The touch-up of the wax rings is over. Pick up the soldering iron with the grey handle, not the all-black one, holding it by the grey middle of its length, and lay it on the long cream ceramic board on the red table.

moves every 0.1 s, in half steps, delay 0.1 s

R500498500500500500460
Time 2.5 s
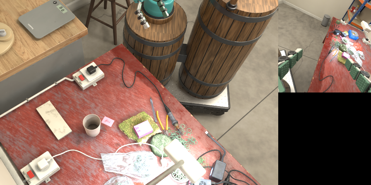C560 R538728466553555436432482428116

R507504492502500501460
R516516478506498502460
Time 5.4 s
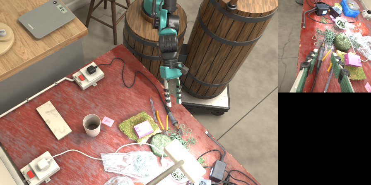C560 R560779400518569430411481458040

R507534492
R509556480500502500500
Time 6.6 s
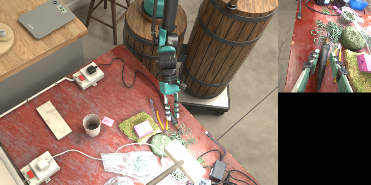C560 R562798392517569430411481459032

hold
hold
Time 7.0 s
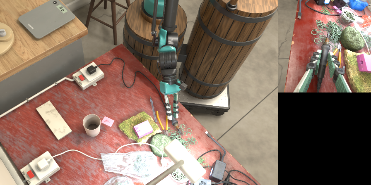C560 R562798392517569430411480459020

hold
hold
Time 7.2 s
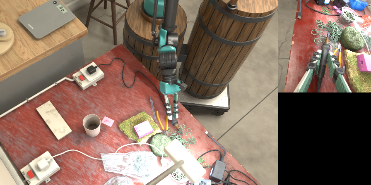C560 R562798392517569430411480459019

hold
hold
R500478506
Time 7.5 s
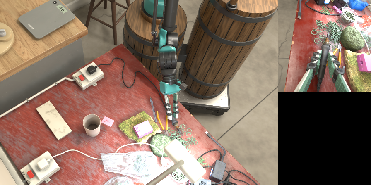C560 R562798392517569430411480459019

R498454512
R487428519
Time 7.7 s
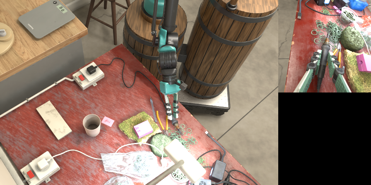C560 R562796393517570430411481459019

R472410522501502498500
R448408519499508496500
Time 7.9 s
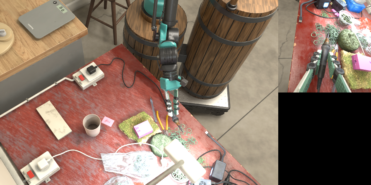C560 R560788395517570431411481459019

R426418514497514495500
R410434506496518494500
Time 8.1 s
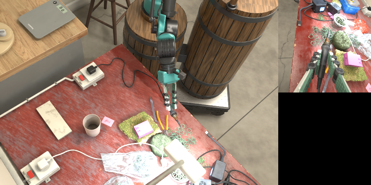C560 R554778396516570430409483462019

R399446500496522492500
R392460496499524491500
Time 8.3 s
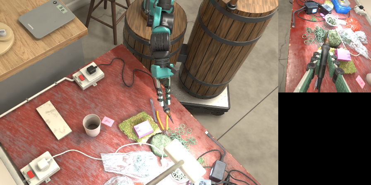C560 R544772397513569429406485468019

R390468495498526493500
R389476493498528493500
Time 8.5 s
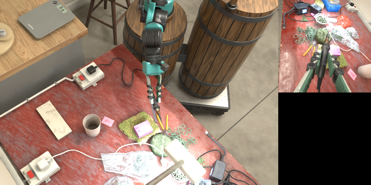C560 R532768396509569428403488477019

R387482492499530491500
R385488490497530489500
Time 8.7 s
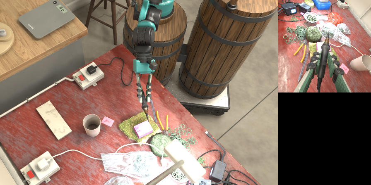C560 R524766395505568427402490484019

R386490488497530491500
R386494488499532491500
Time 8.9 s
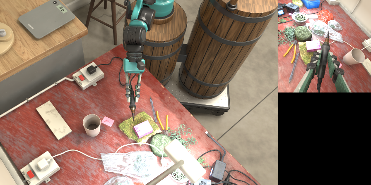C560 R511765394500568426400495495019

R386496488499532491500
R386498488499530491500
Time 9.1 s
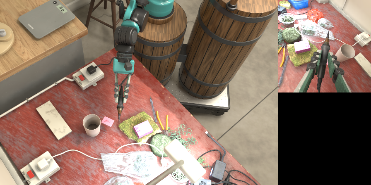C560 R499765393495567426400498506019

R386500488499530489500
R386504488499530491500
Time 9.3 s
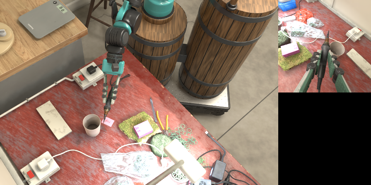C560 R487765391489567427401502516019

R388508488499528491500
R388512488499526491500
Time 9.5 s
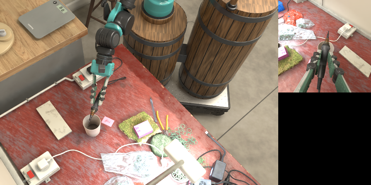C560 R472766389483568428405507529019

R388516488498524493500
R390522489497520495500
